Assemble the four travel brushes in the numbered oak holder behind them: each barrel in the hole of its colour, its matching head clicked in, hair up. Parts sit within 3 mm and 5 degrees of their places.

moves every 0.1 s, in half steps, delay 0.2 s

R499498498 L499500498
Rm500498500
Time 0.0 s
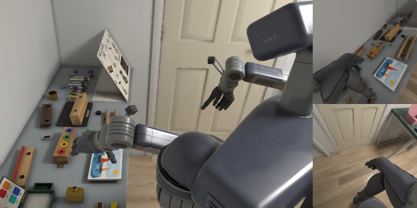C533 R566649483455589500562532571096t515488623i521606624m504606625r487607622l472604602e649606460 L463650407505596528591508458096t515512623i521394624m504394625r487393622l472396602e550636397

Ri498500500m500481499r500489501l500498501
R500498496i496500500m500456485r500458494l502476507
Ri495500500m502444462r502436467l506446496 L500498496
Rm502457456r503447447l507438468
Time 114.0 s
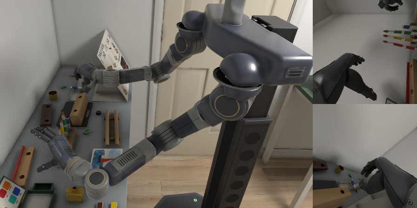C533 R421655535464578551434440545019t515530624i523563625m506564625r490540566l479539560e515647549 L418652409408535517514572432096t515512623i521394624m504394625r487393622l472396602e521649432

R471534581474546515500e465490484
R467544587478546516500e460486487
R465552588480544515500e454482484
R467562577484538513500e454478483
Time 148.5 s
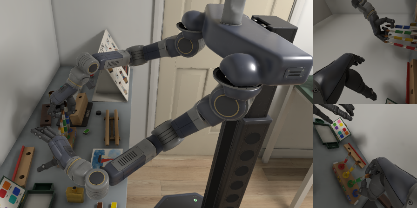C533 R418660466496600497416495446011t517529606i517566608m506543573r490542564l478540557e486624546 L418652408408535517514572432096t515512623i521394624m504394625r487393622l472396602e521649432

R508458473505500502500i500499500r500500501l501500501e471468482
R510474457510500504500r500499501e465468469
R512494445513500505500e466478456
R510516452510500504500r500499501l500499501
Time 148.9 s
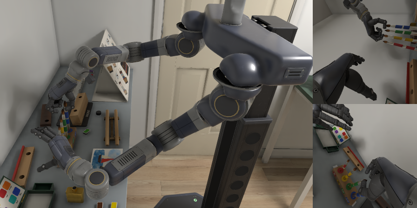C533 R419652461495600501416496446011t518529606i517565608m506544574r490541565l479540559e481618542 L418652409408535517514572432096t515512623i521394624m504394625r487393622l472396602e521649432

R507532469508500503500
R505536487
R501528497
R501516502
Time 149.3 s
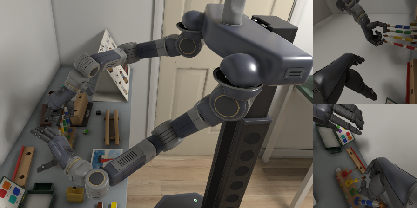C533 R420658454493599507416498446011t518529606i517565608m506544574r490540566l478539560e478619535 L418652408408535517514572432096t515512623i521394624m504394625r487393622l472396602e521649432

hold
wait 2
R502498499498500501500
R500498500496500500500t500504500i501496500
Rt500505500i501495500
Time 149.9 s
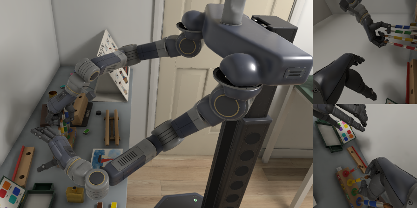C533 R420660454493599507416497446011t518529606i517565608m506544574r490540566l478539560e479620536 L418652408408535517514572432096t515512623i521394624m504394625r487393622l472396602e521649432

Ri501495500
Ri500495500
Ri500495500
Rt500501500i500495500
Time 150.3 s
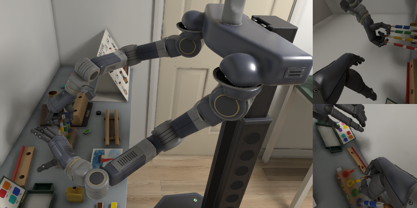C533 R420660454493600505416497446004t518533606i518561608m506544574r490540566l478539560e479621536 L418652408408535517514572432096t515512623i521394624m504394625r487393622l472396602e521649432

R503500501t500502501i501495500
Rt500503500i501495499
Rt500499500i500499499
Rt501507495i501493495m500500499r500500499l501500499
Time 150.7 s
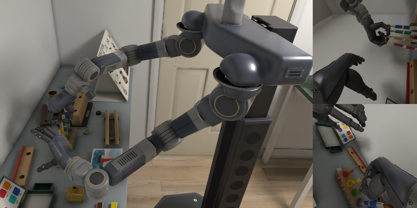C533 R420660454493600505416497446000t518534607i519555608m506544574r490540566l478539560e479621536 L418652408408535517514572432096t515512623i521394624m504394625r487393622l472396602e521649432

Rt502516490i503485489m500500497r500500497l501500497
Rt503522486i505481486
R502498499497500499500t502520488i504482487m500500497r500500497
R499498503491500499500t502516491i503484490m500500497r500500497l501501497
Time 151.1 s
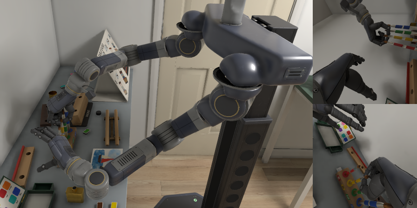C533 R420660454493600505416497446000t518535606i519555608m506544573r490540565l479539559e479621536 L418652408408535517514572432096t515512623i521394624m504394625r487393622l472396602e521649432

R494498507485500500500t501512493i502488493m500500497
R495504504487500499500t501510495i502490494m500500497r500500497
R498512501t501510494m500500497r500501497l500500498
R504520498501500497500t501511494i500489493m500500497l500500498
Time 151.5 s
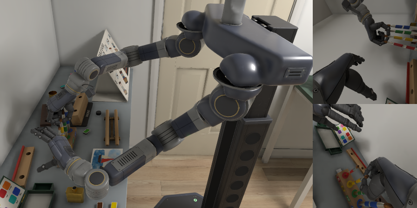C533 R419660454493600497416493446000t518535606i520554608m506544569r490540561l479540555e482624538 L418652408408535517514572432096t515512623i521394624m504394625r487393622l472396602e521649432

R504524498t502514493i500486491m500500497r500501497l500500498e499502498
R503530501t503516492i501484490m500500497l500501498
R499532503503500497500t503517491i501482488m500501498r500501498
R498522501506500493500t504519489i503479484m500501498
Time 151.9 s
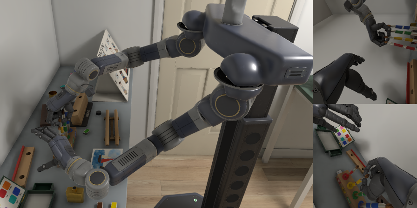C533 R419661454494600496416492446000t517535605i521555608m506544565r490541558l479540553e482624538 L418652408408534517514572432096t515512623i521394624m504394625r487393622l472396602e521649432

R497516499509500490500t504522487i505478482r500501499l500501499
R497516497510502487500r499502499
R497516497510502487500
R500516500507500491500
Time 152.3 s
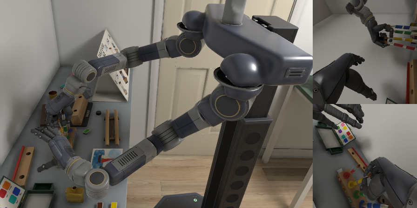C533 R418663454497600499416497446000t517535605i519556609m506545563r490541556l478541551e480623536 L418652408408535517514572432096t515512623i521394624m504394625r487393622l472396602e521649432

hold
R503514503
hold
R503514503500500500500
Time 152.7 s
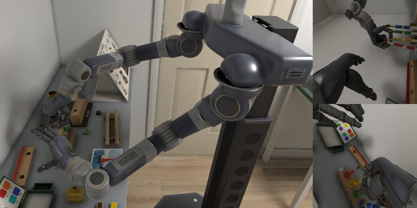C533 R417664453503600502416504446000t517535605i519556609m506545563r490543556l478542551e478621533 L418652408408535517514572432096t515512623i521394624m504394625r487393622l472396602e521649432

R506512504497500503500
R508510503492500508500
R509508505489500509500
R510506504489500509500
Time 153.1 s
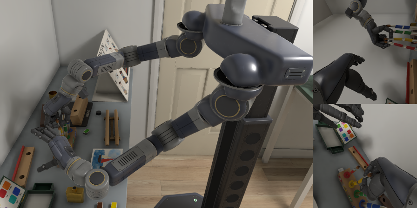C533 R417663453501600500416501446000t517535605i519556609m506545563r490543556l478542551e479621534 L418652408408535517514572432096t515512623i521394624m504394625r487393622l472396602e521649432

R510504502488500507500
R510502502490500506500t503517491i504482487
R507502501493500505500t501506497i501493496e511506511
Rt500499500i500501500
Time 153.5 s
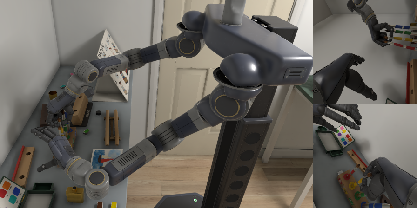C533 R418663454495599491416490447000t517535605i519556609m506545563r490543556l478542551e483626539 L418652409408535517514572432096t515512623i521394624m504394625r487393622l472396602e521649432

Rt500498500i500502500
Rt500496501i500504500
Rt500495501i500505500
Rt500493501i499509499m500499505r500498504l500499504
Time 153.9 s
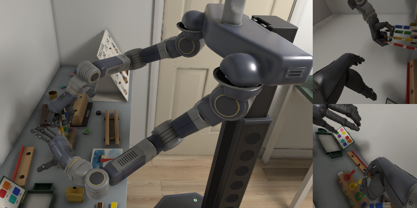C533 R419663454493599489416488447002t517534605i518557609m506545562r490543556l478542551e485627540 L418652408408535517514572432096t515512623i521394624m504394625r487393622l472396602e521649432

Rt500497500i499506499m500499506r500499504l500499503
Rm500501507r500498507l501498506
Rm500500506l500500503
R502498499502500499500m500500505r500500504l500500503
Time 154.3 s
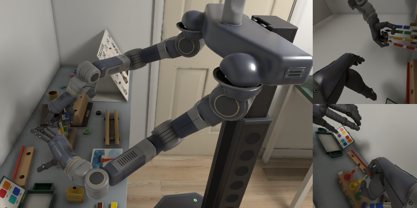C533 R419664454493599489416488447012t517528606i518566608m506544568r490541560l478540554e485627540 L418652408408535517514572432096t515512623i521394624m504394625r487393622l472396602e521649432

R502492499507500497500m500499504r500500502l500500502
R500486500513500495500r500500502
R500482500514500492500
R500484500514500492500m500500501r500500502l501500501
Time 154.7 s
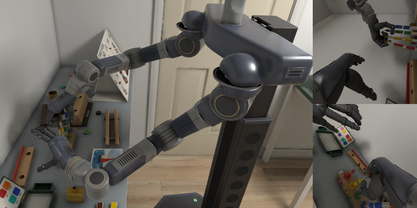C533 R419663454495600492416492447011t517528606i517566608m506544573r490541564l478540558e484626540 L418652409408535517514572432096t515512623i521394624m504394625r487393622l472396602e521649432

R502490499
R502496499
R502498499500500500500l500499501
hold
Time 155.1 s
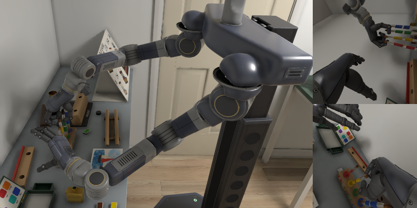C533 R419660455500600500416500446011t517528606i517566608m506544574r490541566l478539559e479621537 L418652408408535517514572432096t515512623i521394624m504394625r487393622l472396602e521649432

Rt500504500i500495499
Rt500505500
Ri501494499l501500500
Ri500495500
Ri500495500
Rt500501500i500495500
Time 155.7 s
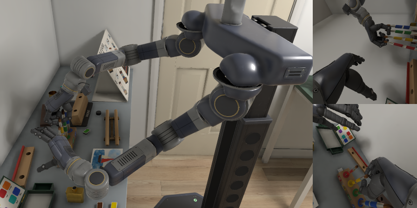C533 R418660454500600500416500446005t517532606i518561608m506544574r490541566l478539560e479620537 L418652408408535517514572432096t515512623i521394624m504394625r487393622l472396602e521649432

Rt500502500i500495500
Rt500503500i500495500
Rt500504500i500498500
Rt501507496i501493495m500500499r500500499l500500499
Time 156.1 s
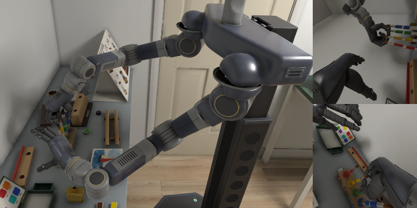C533 R419660454500600500416500446000t517534606i519556608m506544574r490541566l479539560e479620537 L418652408408535517514572432096t515512623i521394624m504394625r487393622l472396602e521649432

Rt502515491i503486490m500500497r500500497l500500497
Rt503521485i505480484l501500497
R503498501502500499500m500500497r500500497
R504498500505500491500t504522485i505479484m500500497r500500497l501501497
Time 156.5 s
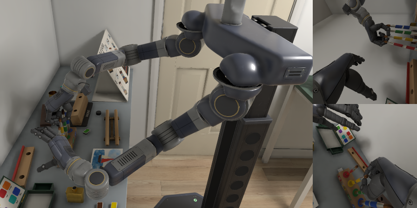C533 R419660454500600500416500446000t517536606i519555608m506544572r490541565l479539558e479620537 L418652408408535517514572432096t515512623i521394624m504394625r487393622l472396602e521649432

R505498502507500486500m500500497
R503502503m500500497r500500497
R504506500m500500497r500500497l500500498
R505510502
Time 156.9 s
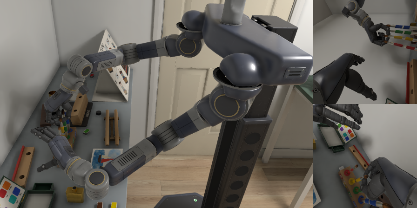C533 R419660455506600503416507446000t517536607i519555608m507544568r490540561l479540555e478619535 L418652408408535517514572432096t515512623i521394624m504394625r487393622l472396602e521649432

R503514503500500500500m500500497r500501497l500500498
R503516503
Rt503522485m500500497r500501498l500501499
hold
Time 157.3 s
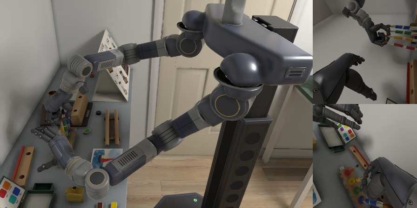C533 R419660455505600503416506446000t517536606i519555608m507544565r490541558l479540552e478619535 L418652408408535517514572432096t515512623i521394624m504394625r487393622l472396602e521649432

hold
R504520505498500501500m500501499r500501499l500501499
R504524505496500502500
R505526507494500500500
R506524508494500500500
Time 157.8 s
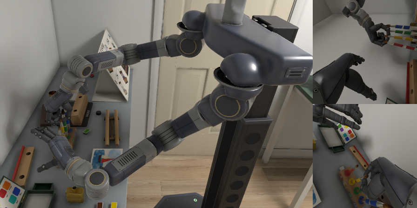C533 R419661455504600501416504446000t517536606i519555608m507544563r490542557l478541551e479620536 L418652408408535517514572432096t515512623i521394624m504394625r487393622l472396602e521649432

R506524508494500500500
R505524507494500500500
R505524507
hold
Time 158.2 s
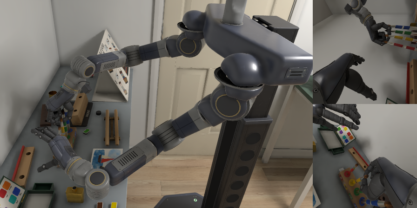C533 R419661456502600495416499446000t517535606i519555607m507545563r490542556l478542551e481623538 L418652408408534517514572432096t515512623i521394624m504394625r487393622l472396602e521649432

hold
hold
R498510496507500495500
R494502490512500493500t503518490i504484490r500501500
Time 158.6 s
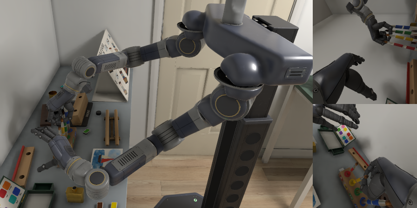C533 R419662456502600494416498446000t517535606i519555607m507545563r490542556l478542551e482624539 L418652408408535517514572432096t515512623i521394624m504394625r487393622l472396602e521649432

R495502489508500494500t501506497i501494497
Rt500499500i500501500r500499500
Rt500497500i500502500r500499500
Rt500496500i500504500
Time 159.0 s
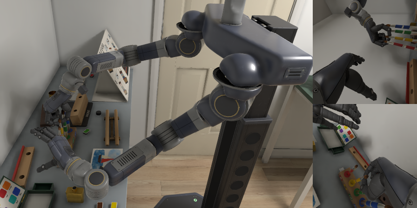C533 R418662455505600499416504446000t517535606i519554608m507545563r490543556l478542551e479621536 L418652408408535517514572432096t515512623i521394624m504394625r487393622l472396602e521649432

Rt500495500i499505500
R502498499t500495500i499509500m500499505r500500503l500499504
Rt500497500i499507500m500498507r500499504l500499503
Rm500498508r500499507l501498506
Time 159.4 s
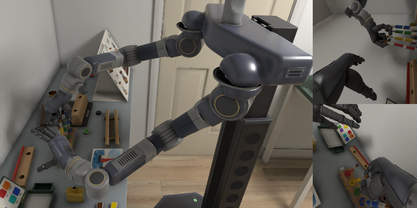C533 R418662455506600499416504446006t517530606i518559607m507545563r490542556l478542551e479621536 L418652409408535517514572432096t515512623i521394624m504394625r487393622l472396602e521649432

Rm500500506l500500503
R503496501m500501505r500499504l500500503
R502480499l500500502e492482501
R504464494501500502500r500500502l501499503e488476498
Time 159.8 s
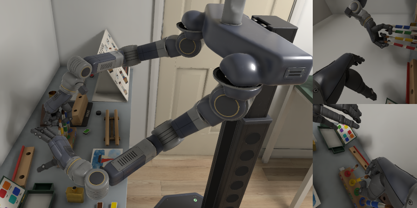C533 R418662455506600499416504446011t517528606i518565607m507543572r490541563l478540557e479621536 L418652408408535517514572432096t515512623i521394624m504394625r487393622l472396602e521649432

R510462476502500510500
R516474456504500516500
R518498449506500519500
R515520453506500519500
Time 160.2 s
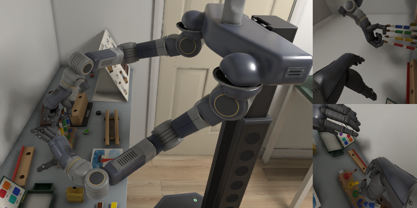C533 R420655450499600501416500446011t517528606i518565608m507544574r490540566l479539559e477617534 L418652409408535517514572432096t515512623i521394624m504394625r487393622l472396602e521649432

R508532473
R503532492
R501520502e502506499
Re498498501
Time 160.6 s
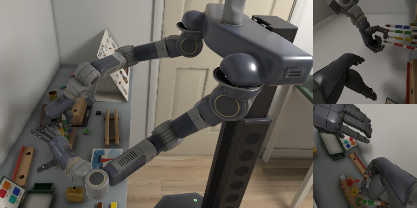C533 R421661444491600503416494446011t517528606i518565608m507544574r490540566l479539560e476620529 L418652408408535517514572432096t515512623i521394624m504394625r487393622l472396602e521649432

hold
hold
R500498500498500501500
Rt500504500i500496500
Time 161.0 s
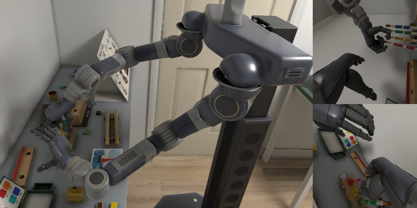C533 R421662444491600503416494446011t517528606i518565608m507544574r490540566l479539560e476620530 L418652408408535517514572432096t515512623i521394624m504394625r487393622l472396602e521649432

R501498502497502499500t500505500i500495500
hold
R503500501500500500500i500495500
Rt500502500i500495500
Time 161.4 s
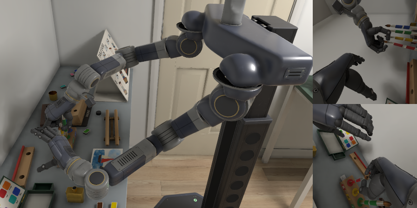C533 R420661444491600502416494447006t517532606i518561608m507544574r490540566l479539560e477621530 L418652408408535517514572432096t515512623i521394624m504394625r487393622l472396602e521649432

hold
R502498499t501502500i501495500
Rt501503500i501495500
Rt500503500
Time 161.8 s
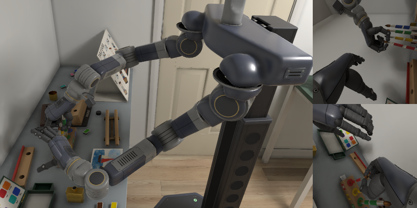C533 R420662444491600502416494446001t517534606i518557608m507544574r490540566l479539560e477621530 L418652408408535517514572432096t515512623i521394624m504394625r487393622l472396602e521649432

Rt500502498i500497498
Rt501511493i502489492m500500497r500500498l500500498
Rt503519487i504483486r500500497
Rt503521487i505481485m500500497l501500497
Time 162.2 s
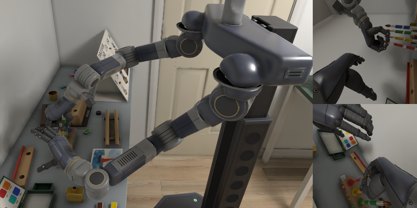C533 R420661444491600502416494446000t518536606i519554608m507544574r490540565l479539559e477621530 L418652408408535517514572432096t515512623i521394624m504394625r487393622l472396602e521649432

R500498500501500493500t503522486i505479484m500500497r500500497
R497498499502500484500m500500497r499500497l501501498
R495498498501500482500m500500497l500500498
R497500497502500484500t503522485m500500497r500500497l500500498
